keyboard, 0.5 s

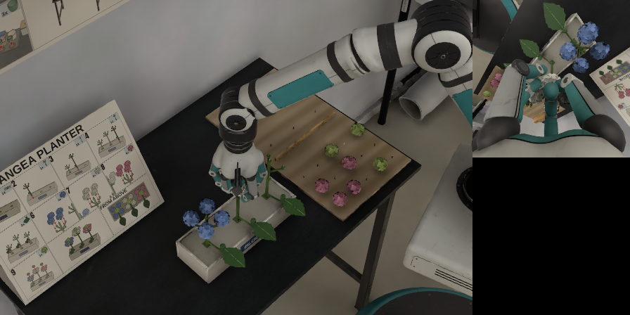R 1 1316 1035, 0 100 0, -57 0 82, 33, tips 0 -24 147, -11 5 125, 15 23 147, 12 -18 98, -24 -8 147. Base. Camera 1545, 0 76 65, 100 0 0

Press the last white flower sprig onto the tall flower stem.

> f12 s1 x15
